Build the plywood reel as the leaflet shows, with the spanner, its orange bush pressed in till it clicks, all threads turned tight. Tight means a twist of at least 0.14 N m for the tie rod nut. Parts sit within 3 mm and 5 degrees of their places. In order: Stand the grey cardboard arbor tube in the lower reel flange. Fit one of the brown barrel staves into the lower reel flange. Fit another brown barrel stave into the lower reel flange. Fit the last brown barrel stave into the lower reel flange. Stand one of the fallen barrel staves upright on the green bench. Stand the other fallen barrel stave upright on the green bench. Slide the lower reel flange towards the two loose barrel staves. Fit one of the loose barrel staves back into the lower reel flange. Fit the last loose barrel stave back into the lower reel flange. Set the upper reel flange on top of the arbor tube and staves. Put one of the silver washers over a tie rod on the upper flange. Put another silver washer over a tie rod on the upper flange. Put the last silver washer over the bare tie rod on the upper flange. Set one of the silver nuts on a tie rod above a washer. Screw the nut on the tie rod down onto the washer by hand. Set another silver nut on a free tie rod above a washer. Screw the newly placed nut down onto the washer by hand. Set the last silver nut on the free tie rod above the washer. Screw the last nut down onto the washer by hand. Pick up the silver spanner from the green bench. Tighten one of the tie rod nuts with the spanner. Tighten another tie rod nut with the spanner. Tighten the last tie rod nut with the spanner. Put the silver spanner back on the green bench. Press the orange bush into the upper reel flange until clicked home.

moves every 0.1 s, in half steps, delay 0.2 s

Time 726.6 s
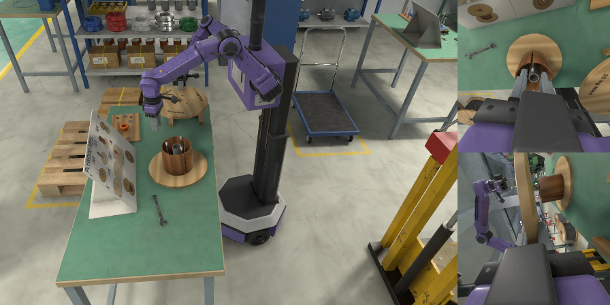C541 R445731630505502400499600502019e473682747 L428719540500600500515500599028e504630558

R515494381494510499500
R515494381493512498500
R515494381493512498500
R515494381494512499500
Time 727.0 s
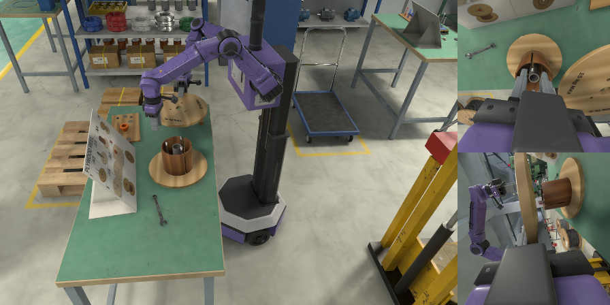C541 R446731613499501400499600501019e461686736 L428719540500600500515500599028e504630558

R515494381493510501500
R516492378493510501500
R516492378493510501500
R516492378493508501500
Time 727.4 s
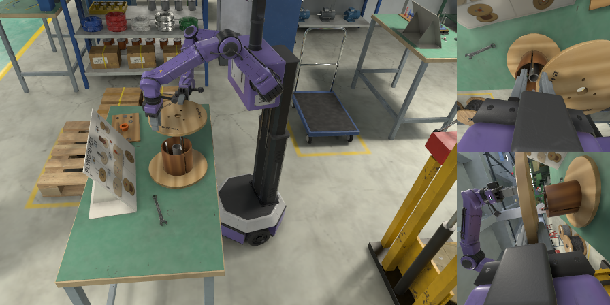C541 R448730593491500400500600500019e453695724 L429719540500600500515500599028e504630558

R517492380493508501500
R518494384493508501500
R516500391
R515508412496506501500
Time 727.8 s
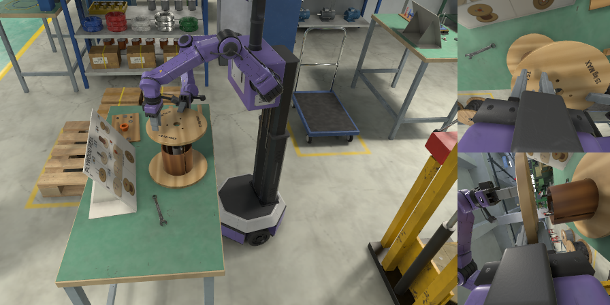C541 R450729574485498401500600498019e446700706 L428719540500600500515500599028e504630558

R512514437
R507512464
hold
hold
